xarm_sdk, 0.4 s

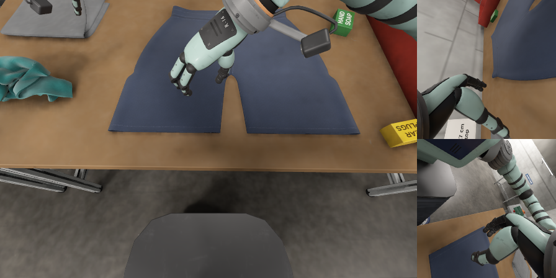R 407 9 980, 15 8 -99, -38 93 2, 45, tips 12 10 105, 18 68 105, 3 68 105. L 682 272 947, 37 19 -91, -61 79 -8, 81, tips 13 10 103, 18 -89 104, 3 -89 105. Base. Head 0 52. Camera 197 1 1231, 40 0 -92, 0 -100 0
right.set_servo_cartesian([406.8, 8.8, 979.8, 178.9, 9.5, -158.1])
right.set_gripper_position(473)
right.move_thumb(12.1, 10.4, 104.6)
right.move_index(17.8, 67.7, 105.3)
right.move_middle(3.3, 68.2, 105.4)
left.set_servo_cartesian([681.7, 272.0, 946.7, -174.9, 23.9, -140.1])
left.set_gripper_position(850)
left.move_thumb(12.8, 10.3, 103.3)
left.move_index(17.8, -89.0, 104.3)
left.move_middle(3.4, -89.5, 105.3)
base.move(0.0, 0.0, 0.0)
head.move(0.0, 51.7)

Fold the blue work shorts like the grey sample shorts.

right.set_servo_cartesian([405.8, 9.0, 944.2, 178.8, 9.4, -158.1])
right.set_gripper_position(470)
right.move_thumb(12.3, 9.8, 104.5)
right.move_index(17.8, 67.5, 105.2)
right.move_middle(3.0, 68.5, 105.2)
left.set_servo_cartesian([680.9, 272.6, 911.8, -175.0, 23.8, -140.1])
left.move_thumb(12.7, 10.3, 103.3)
base.move(0.1, 0.3, 0.0)
